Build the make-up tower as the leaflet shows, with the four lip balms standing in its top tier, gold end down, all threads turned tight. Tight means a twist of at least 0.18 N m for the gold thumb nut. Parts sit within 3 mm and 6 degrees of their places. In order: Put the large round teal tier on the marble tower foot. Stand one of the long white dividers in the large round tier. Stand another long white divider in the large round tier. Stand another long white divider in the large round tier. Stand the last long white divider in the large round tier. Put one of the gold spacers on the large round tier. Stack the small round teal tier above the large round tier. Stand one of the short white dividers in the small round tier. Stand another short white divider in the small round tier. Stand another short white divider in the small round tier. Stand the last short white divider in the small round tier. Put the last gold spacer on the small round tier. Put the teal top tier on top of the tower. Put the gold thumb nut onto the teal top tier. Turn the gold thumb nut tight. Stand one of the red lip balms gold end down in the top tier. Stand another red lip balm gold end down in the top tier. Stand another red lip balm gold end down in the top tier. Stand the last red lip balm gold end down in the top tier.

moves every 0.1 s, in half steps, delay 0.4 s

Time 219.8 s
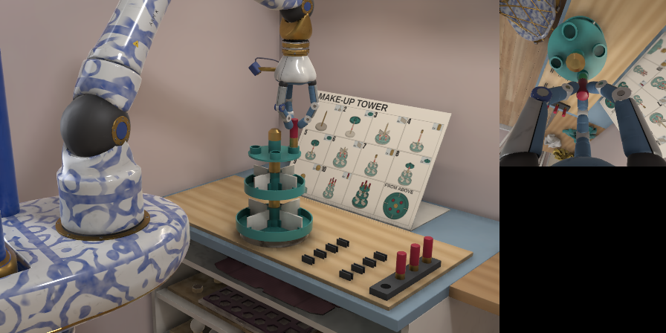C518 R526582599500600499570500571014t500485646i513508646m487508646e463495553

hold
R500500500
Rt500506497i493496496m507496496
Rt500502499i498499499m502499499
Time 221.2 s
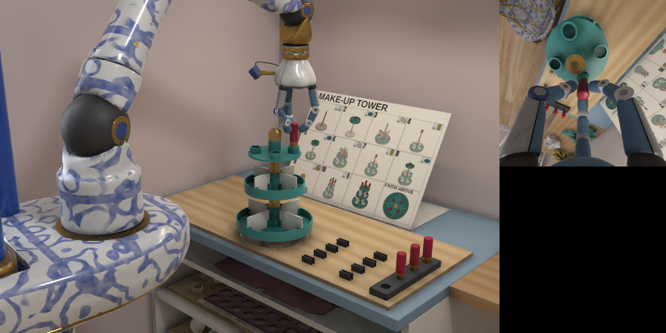C518 R526584599500600499570500571022t500481646i516510646m484510646e464495554

R502466496t500497500
R506448490i502501500
R512440484
R522446472
R532464460498498500500
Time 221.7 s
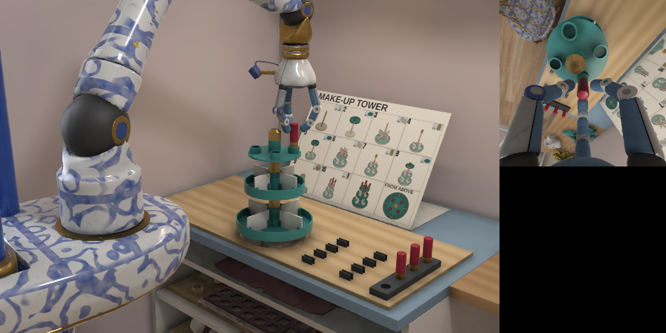C518 R526583599500600499570500571030t500477646i519511646m480511646e463495553

R542490448
R551510438500498500500
R557532431
R561546427500498500500
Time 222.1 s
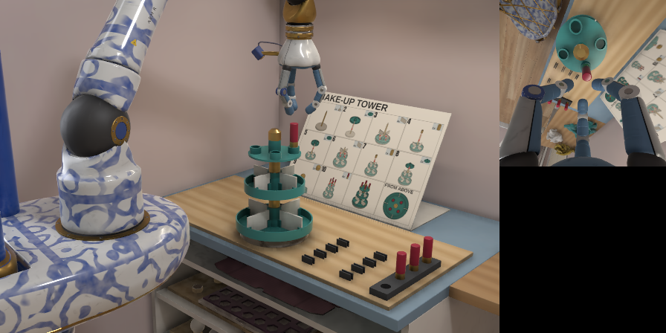C518 R528572596501600500570500571033t500475646i521512646m479512646e463492550

R559558427
R557564429500498500500e540522498
R555568430
R555570432500498498500
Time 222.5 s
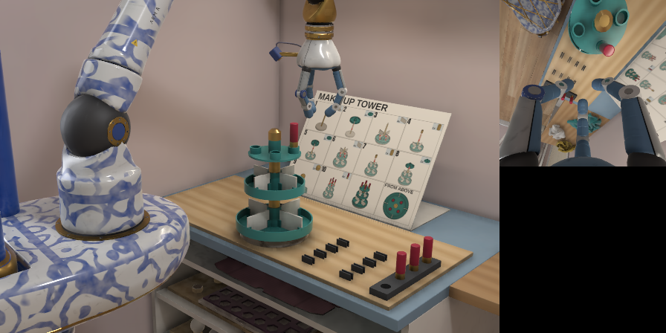C518 R538573583500600499569500572033t500475646i521512646m478512646e468492546

R555572432500496498500
R553572434500494498500
R553572434500492498500
R551572434500492498500
